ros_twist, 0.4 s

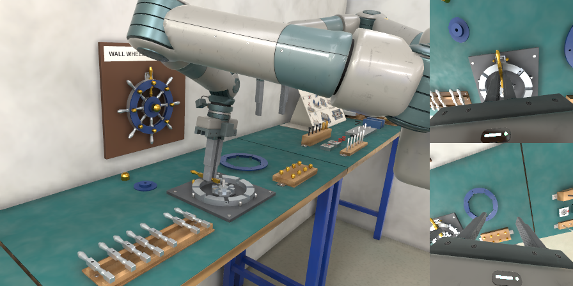R 607 -177 958, 0 0 -100, -36 -93 0, 87. L 563 168 822, -1 17 -99, 5 -98 -17, 9. Base. Camera -37 809 1186, 65 -71 -29, -73 -68 4

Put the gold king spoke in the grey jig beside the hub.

right_twist: {linear: {x: 0.000, y: 0.000, z: 0.000}, angular: {x: 0.00, y: 0.00, z: 0.00}}
right_gripper: {position: 0.087}
left_twist: {linear: {x: 0.001, y: -0.003, z: -0.012}, angular: {x: 0.02, y: -0.01, z: -0.02}}
left_gripper: {position: 0.000}
cmd_vel: {linear: {x: 0.000, y: 0.000}, angular: {z: 0.000}}
